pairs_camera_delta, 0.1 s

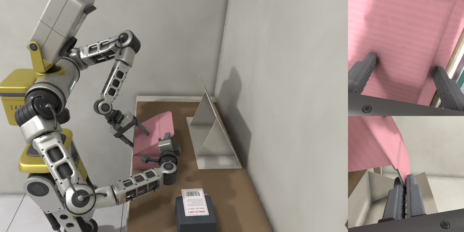R -24 83 1099, -2 -54 84, -24 -82 -53, 4. L -153 97 1181, 63 64 45, -78 56 28, 80. Base. Camera 808, 6 -85 -52

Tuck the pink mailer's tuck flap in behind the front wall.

R: position x=+1 y=+9 z=+6 rotation rx=-1.5 ry=-9.2 rz=+15.2 grip=-2 | L: position x=+1 y=+2 z=+1 rotation rx=+0.0 ry=-0.1 rz=+0.1 grip=-1 | base forward=+0 left=+0 turn_left=+0.0
